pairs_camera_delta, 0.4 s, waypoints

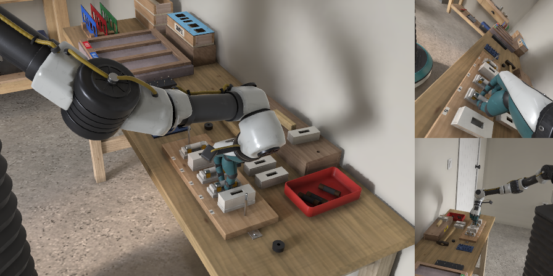R 39 97 1052, -2 80 60, -43 -55 72, 4, tips 15 33 124, 16 59 126, 7 45 63, -10 43 56, -22 42 51. Base. Camera 1504, 1 -83 -55

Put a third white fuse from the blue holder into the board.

position x=+0 y=+1 z=+1 rotation rx=+0.0 ry=+0.1 rz=-0.1 grip=+9 thumb thumb_x=+0 thumb_y=-5 thumb_z=+0 index index_x=-1 index_y=+8 index_z=+0 middle middle_x=+0 middle_y=-1 middle_z=+4 ring ring_x=+0 ring_y=-2 ring_z=+4 little little_x=+1 little_y=-3 little_z=+5
